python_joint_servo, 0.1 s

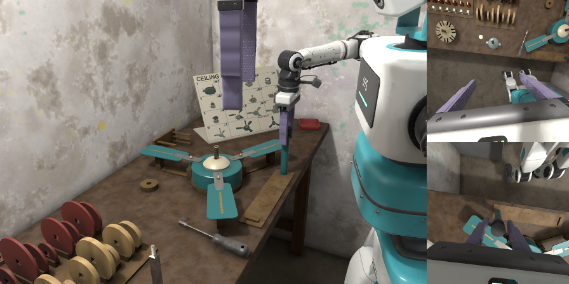R joints 89 92 -93 132 -92 87 55, 303 -372 145, 0 0 -100, 25 97 0, 54. L joints -18 140 53 91 -40 106 -139, 362 252 493, 0 0 -100, 0 -100 0, 128. Torso joints 376. Base. Camera 289 736 626, 21 -89 -41, -97 -22 -3
right.servo_j([1.548, 1.597, -1.615, 2.302, -1.613, 1.518, 0.961])
right.gripper.move(0.054)
left.servo_j([-0.320, 2.447, 0.926, 1.591, -0.697, 1.856, -2.429])
left.gripper.move(0.128)
torso.move(0.376)
base.move(0.000, 0.000, 0.000)

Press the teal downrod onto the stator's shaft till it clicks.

right.servo_j([1.549, 1.597, -1.613, 2.302, -1.611, 1.521, 0.961])
right.gripper.move(0.020)
